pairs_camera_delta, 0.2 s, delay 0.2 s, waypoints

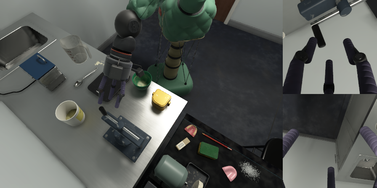R -173 -676 770, 3 47 88, 15 87 -47, 102. L -109 22 494, -29 89 35, 86 41 -30, 51. Camera 1648, -3 -48 -88

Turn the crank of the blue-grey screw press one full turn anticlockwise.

R: position x=+0 y=-1 z=+0 rotation rx=-0.1 ry=+0.0 rz=+0.1 grip=+1 | L: position x=-33 y=+30 z=+26 rotation rx=-3.5 ry=-6.9 rz=-3.5
